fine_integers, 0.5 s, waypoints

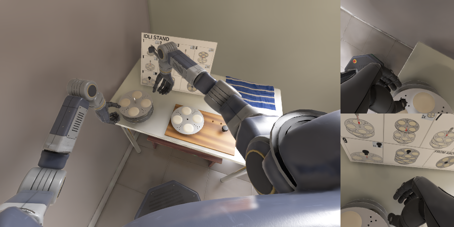R 625 -126 107, -23 62 -75, 37 -66 -66, 31, tips 15 24 125, 21 70 125, 4 70 126, -13 71 121, -28 73 110. L 552 100 120, 37 -60 -70, 33 -62 71, 27, tips 15 -26 125, 21 -67 126, 4 -67 125, -13 -68 121, -28 -70 109. Base. Camera 101 -22 710, 50 -17 -85, -32 -95 0
62471,-12608,10691,-23543,-5702,1036,3073,1487,2416,12461,2056,7009,12540,395,6968,12571,-1250,7057,12140,-2797,7262,10966,55213,10037,11963,22935,5988,2922,2651,1514,-2595,12459,2085,-6744,12572,401,-6746,12500,-1254,-6821,12112,-2773,-6981,10923,0,0,0

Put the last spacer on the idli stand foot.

49504,-27841,9602,-22120,-12230,-1336,3052,1501,2408,12459,2052,7019,12538,398,6978,12568,-1248,7067,12137,-2794,7284,10966,53245,11049,17996,21549,7021,4181,2631,1515,-2607,12459,2084,-6738,12573,401,-6678,12472,-1251,-6772,12160,-2766,-6941,10932,-3,2,-1
